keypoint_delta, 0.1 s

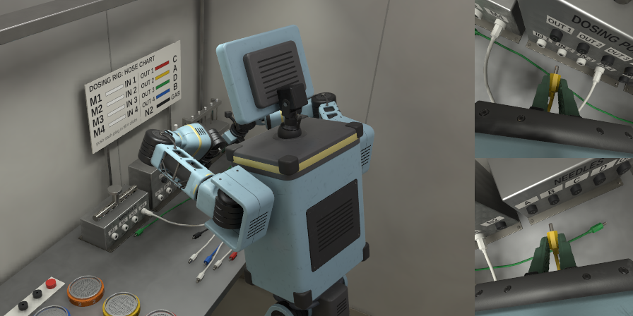R -6 1100 1904, -39 86 33, 63 -2 78, 15. L -144 1085 1650, -47 87 17, 29 -3 96, 15. Base. Camera 1218, 2 51 86, 100 -4 0

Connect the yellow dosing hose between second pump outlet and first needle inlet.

R475534505501499497477500476 L484514522506500503510500534 B500500500
